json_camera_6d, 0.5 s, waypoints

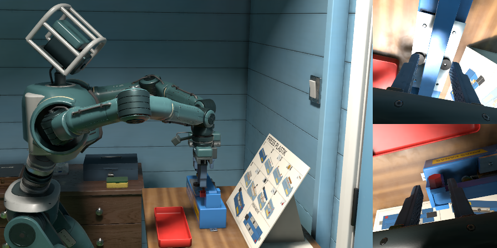R 50 183 1624, -1 98 21, -12 -21 97, 38. L 62 148 1818, -2 98 20, 99 -1 12, 46. Base. Camera 1477, 2 -98 -21
{"right": {"position": [0.050, 0.183, 1.624], "rotation": [-0.992, 0.016, -0.123, -0.123, -0.210, 0.970], "gripper": 0.038}, "left": {"position": [0.062, 0.148, 1.818], "rotation": [-0.124, -0.203, 0.971, 0.992, -0.009, 0.124], "gripper": 0.046}, "base": [0.000, 0.000, 0.000]}

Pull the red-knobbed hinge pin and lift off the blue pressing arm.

{"right": {"position": [0.049, 0.219, 1.632], "rotation": [-0.992, 0.016, -0.123, -0.124, -0.210, 0.970], "gripper": 0.038}, "left": {"position": [0.061, 0.180, 1.827], "rotation": [-0.120, -0.203, 0.972, 0.993, -0.008, 0.121], "gripper": 0.046}, "base": [0.000, 0.000, 0.000]}
